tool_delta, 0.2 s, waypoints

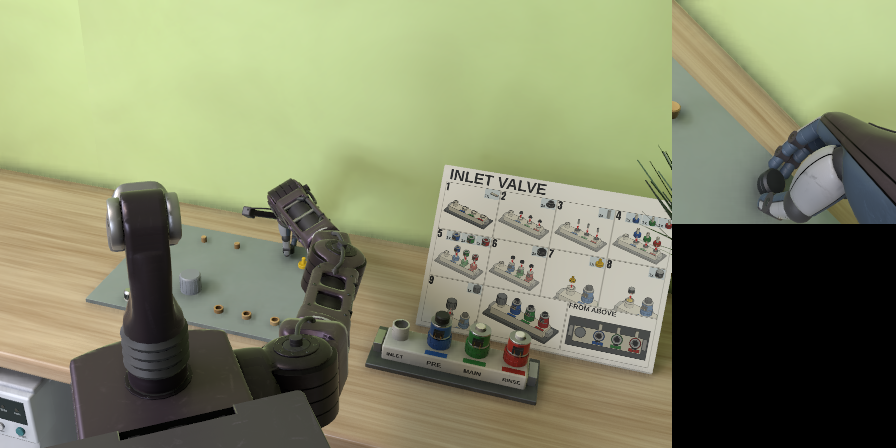R -56 846 1342, -2 100 8, 15 -8 99, 21, tips 13 16 105, 20 50 106, 5 49 106, -8 33 55, -18 33 50. Base. Camera 877, 2 51 86, 100 -5 0

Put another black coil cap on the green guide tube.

R485491469500500500484t500504499i500499499m500499499r500500500l500500500
